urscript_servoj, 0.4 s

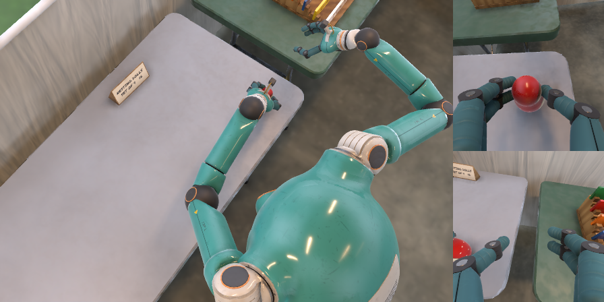R joints -23 63 53 115 -92 50 -111, 416 -557 919, 78 9 -61, 21 -97 13, 56, tips 0 -37 145, 12 36 147, -12 36 147. L joints 85 -9 -53 72 -139 63 -96, 402 -364 832, 15 -68 -71, -99 -6 -15, 33, tips 0 25 145, 12 -25 146, -12 -26 146. Torso joints 401. Base. Camera 58 426 2245, 21 -35 -91, -78 -63 7
servoj([-0.3929, 1.0955, 0.9278, 2.0007, -1.6061, 0.8664, -1.9401]) # right
rq_move(142) # right
set_thumb([0.000, -0.037, 0.145]) # right
set_index([0.012, 0.036, 0.147]) # right
set_middle([-0.012, 0.036, 0.147]) # right
servoj([1.4855, -0.1617, -0.9187, 1.2609, -2.4295, 1.0961, -1.6816]) # left
rq_move(187) # left
set_thumb([0.000, 0.025, 0.145]) # left
set_index([0.012, -0.025, 0.146]) # left
set_middle([-0.012, -0.026, 0.146]) # left
set_torso([0.401])
set_base([0.000, 0.000, 0.0000])

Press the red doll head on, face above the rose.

rq_move(141) # right
servoj([1.4800, -0.1627, -0.9242, 1.2535, -2.4310, 1.0866, -1.6853]) # left
rq_move(218) # left
set_thumb([0.000, 0.014, 0.141]) # left
set_index([0.012, -0.017, 0.144]) # left
set_middle([-0.012, -0.017, 0.144]) # left
